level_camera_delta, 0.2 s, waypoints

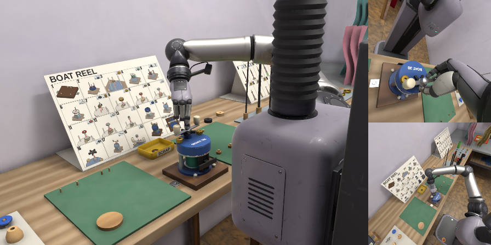R -9 293 779, 0 100 0, 2 0 -100, 12, tips 13 22 105, 13 57 105, 5 36 62, -8 34 55. Base. Camera 429, -2 35 94, 100 5 0

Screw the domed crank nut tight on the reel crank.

R501500499500436500501t500500500i500500500m500500500r500500500 B500500500
